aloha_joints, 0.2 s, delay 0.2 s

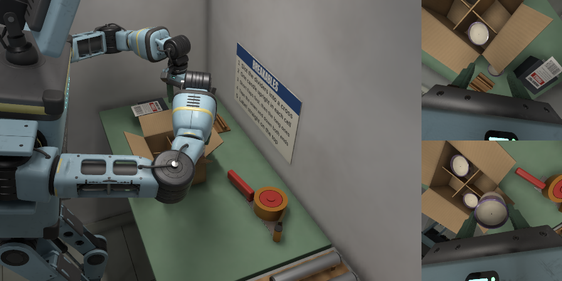R joints 92 9 -73 86 -100 97 11, 463 31 1028, -2 12 -99, 89 -45 -8, 65. L joints 80 56 -64 107 -96 96 -94, 447 286 996, -3 -11 -99, -62 78 -7, 72. Torso joints 491. Base. Camera 306 -920 1794, 16 76 -63, 98 -21 1
[1.388, 0.973, -1.108, 1.866, -1.675, 1.670, -1.643, 0.65, 1.601, 0.153, -1.280, 1.497, -1.750, 1.693, 0.197, 0.59, 0.491, 0.000, 0.000, 0.000]

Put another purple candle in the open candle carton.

[1.311, 1.045, -1.075, 1.727, -1.664, 1.577, -1.374, 0.65, 1.594, -0.031, -1.365, 1.368, -1.849, 1.676, 0.405, 0.54, 0.491, 0.000, 0.000, 0.000]
